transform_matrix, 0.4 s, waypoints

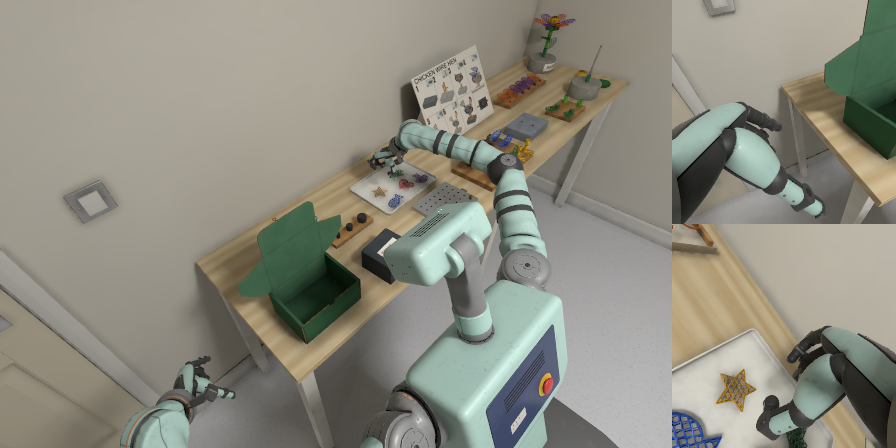R 724 -366 892, 0 0 -100, 98 20 0, 29, tips 13 11 91, 13 68 92, 5 37 62. L 442 412 974, 0 -57 -82, -100 0 0, 61, tips 13 11 103, 13 -89 104, 5 -37 63. Base. Camera 15 403 1698, 56 -43 -71, -67 -74 -8
right matrix: -0.204 0.979 0.000 0.724 0.979 0.204 -0.001 -0.366 -0.001 0.000 -1.000 0.892; gripper: 0.029; thumb: 0.013 0.011 0.091; index: 0.013 0.068 0.092; middle: 0.005 0.037 0.062
left matrix: 0.001 -1.000 0.002 0.442 -0.820 -0.002 -0.572 0.412 0.572 -0.001 -0.820 0.974; gripper: 0.061; thumb: 0.013 0.011 0.103; index: 0.013 -0.089 0.104; middle: 0.005 -0.037 0.063
base: 0.000 0.000 0.000

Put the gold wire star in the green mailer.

right matrix: -0.204 0.979 0.000 0.726 0.979 0.204 -0.001 -0.365 -0.001 0.000 -1.000 0.799; thumb: 0.012 0.010 0.091; middle: 0.005 0.037 0.063
left matrix: 0.001 -1.000 0.003 0.442 -0.820 -0.002 -0.573 0.412 0.573 -0.002 -0.820 0.974; thumb: 0.013 0.010 0.103; middle: 0.005 -0.037 0.062
